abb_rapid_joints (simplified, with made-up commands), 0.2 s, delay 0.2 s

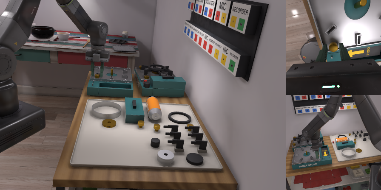R joints 2 45 86 0 49 -26, 565 -84 80, 0 0 -100, 41 -91 0, 33. Torso joints 439. Base. Camera -517 -817 532, 85 37 -39, 43 -90 10
MoveAbsJ [2.1,44.9,86.3,0.0,48.6,-26.4], v10, fine, tool0;
g_MoveTo 33.0;
Set_torso [439.0];
Set_base [0.0,0.0,0.0];

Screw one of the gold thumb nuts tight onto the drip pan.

MoveAbsJ [2.1,45.0,86.1,0.1,48.8,-38.4], v10, fine, tool0;
g_MoveTo 0.0;
